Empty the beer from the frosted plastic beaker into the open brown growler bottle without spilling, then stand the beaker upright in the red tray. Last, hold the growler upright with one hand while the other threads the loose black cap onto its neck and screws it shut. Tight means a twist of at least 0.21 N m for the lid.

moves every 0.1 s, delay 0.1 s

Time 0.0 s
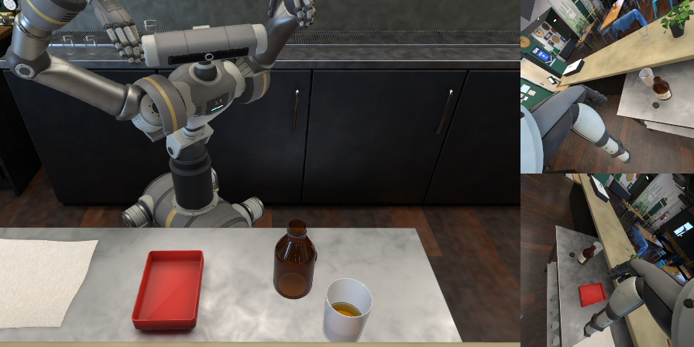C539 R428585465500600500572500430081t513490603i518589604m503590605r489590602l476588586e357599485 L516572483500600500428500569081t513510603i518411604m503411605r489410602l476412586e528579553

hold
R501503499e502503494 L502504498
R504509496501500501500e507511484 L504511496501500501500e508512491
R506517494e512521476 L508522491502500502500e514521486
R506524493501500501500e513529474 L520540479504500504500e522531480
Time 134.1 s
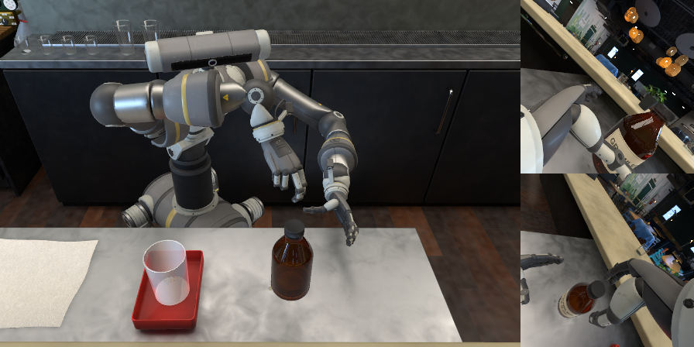C539 R517639414500600499558500418059t512503604i520575605m505575605r492534555l482532550e424604438 L541677422430508429429500570081t513528592i518394593m504393594r489393591l475397573e562681547

hold
hold
hold
hold
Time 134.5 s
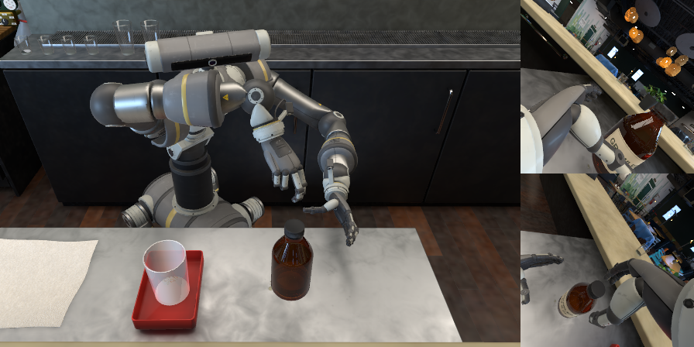C539 R517639414500600499558500418059t512503604i520575605m505575605r492534555l482532550e424604438 L541677422430508429429500570081t513528592i518394593m504393594r489393591l475397573e562681547

hold
hold
hold
hold
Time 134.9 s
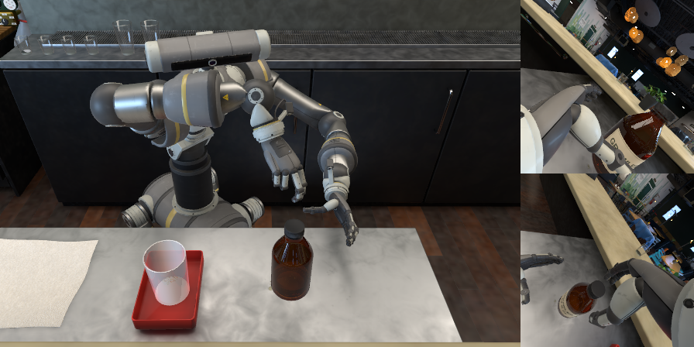C539 R517639414500600499558500418059t512503604i520575605m505575605r492534555l482532550e424604438 L541677422430508429429500570081t513528592i518394593m504393594r489393591l475397573e562681547

hold
hold
hold
hold
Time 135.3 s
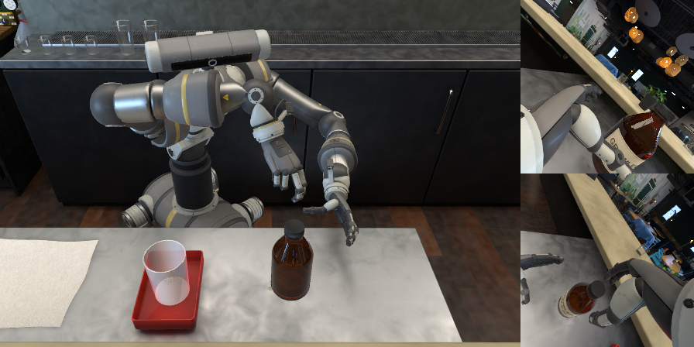C539 R517639414500600499558500418059t512503604i520575605m505575605r492534555l482532550e424604438 L541677422430508429429500570081t513528592i518394593m504393594r489393591l475397573e562681547

done
